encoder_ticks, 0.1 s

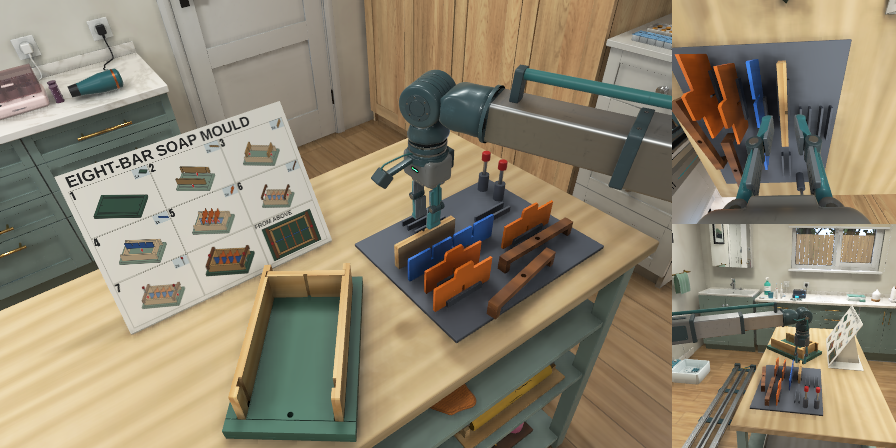R joints 67 93 173 155 0 -93 -67, 360 -723 102, 0 0 -100, 1 -100 0, 27. Torso joints 618. Base. Camera 810 -191 657, -35 -70 -63, -85 52 -10
2808,3107,173,155,2047,987,1282,27,618,0,0,2048

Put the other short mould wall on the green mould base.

2807,3103,173,155,2046,991,1283,27,618,0,0,2048
